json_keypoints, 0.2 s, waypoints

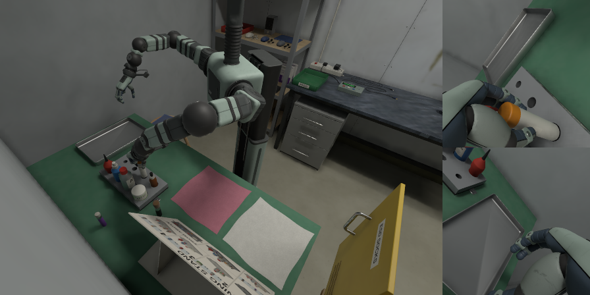R 500 -301 187, 0 0 -100, 87 49 0, 54, tips 13 6 104, 20 73 105, 6 73 105, -9 33 56. L 498 118 104, 0 1 -100, -51 86 1, 18, tips 13 -26 104, 20 -57 105, 5 -55 105, -8 -37 46. Base. Camera 435 806 801, -30 -67 -68, -93 37 4
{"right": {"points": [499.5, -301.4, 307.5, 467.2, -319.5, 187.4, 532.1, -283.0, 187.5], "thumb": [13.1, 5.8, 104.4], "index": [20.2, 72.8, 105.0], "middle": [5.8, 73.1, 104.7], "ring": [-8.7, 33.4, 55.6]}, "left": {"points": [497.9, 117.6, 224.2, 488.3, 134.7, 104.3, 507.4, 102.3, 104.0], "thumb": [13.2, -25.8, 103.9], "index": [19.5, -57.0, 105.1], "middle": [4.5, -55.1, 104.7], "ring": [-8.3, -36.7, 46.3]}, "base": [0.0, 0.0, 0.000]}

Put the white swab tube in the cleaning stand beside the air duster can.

{"right": {"points": [499.4, -301.4, 307.5, 467.0, -319.6, 187.4, 532.1, -283.0, 187.6], "thumb": [13.2, 5.2, 104.3], "index": [20.2, 73.1, 104.8], "middle": [5.7, 74.0, 104.8], "ring": [-8.7, 33.3, 55.7]}, "left": {"points": [499.0, 116.9, 218.5, 493.3, 127.4, 98.6, 504.6, 108.2, 98.5], "thumb": [15.0, -41.4, 98.7], "index": [18.2, -46.8, 102.1], "middle": [4.5, -49.0, 102.5], "ring": [-8.3, -36.8, 46.3]}, "base": [-0.1, 0.0, 0.000]}
